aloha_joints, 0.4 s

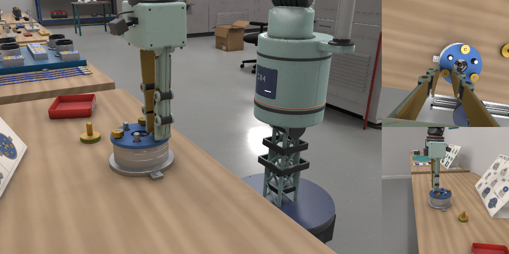R joints -31 50 82 0 47 31, 803 470 950, 0 0 -100, 0 -100 0, 34. Torso joints 163. Camera 1084 1135 1231, -44 -82 -37, -88 48 -1
[-0.546, 0.875, 1.438, -0.001, 0.827, 0.544, 0.19, 0.163]

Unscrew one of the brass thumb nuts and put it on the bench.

[-0.546, 0.875, 1.437, -0.002, 0.829, 1.200, 0.19, 0.163]
